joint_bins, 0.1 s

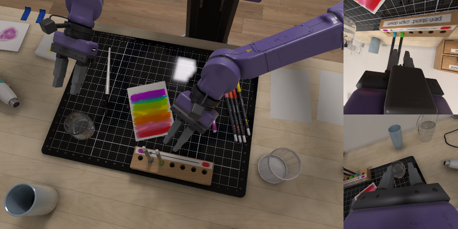R joints 161 40 13 127 -122 -46 -60, 579 -291 933, 84 -12 -53, -14 -99 0, 39. L joints 112 26 65 95 -103 -44 -106, 649 3 895, 68 -36 -63, 44 90 -3, 19. Torso joints 600. Base. Camera 791 46 1499, -33 -10 -94, -24 97 -2

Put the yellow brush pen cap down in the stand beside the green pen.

128 128 128 128 128 128 128 107 132 136 127 137 141 121 135 53 128 128 128 128
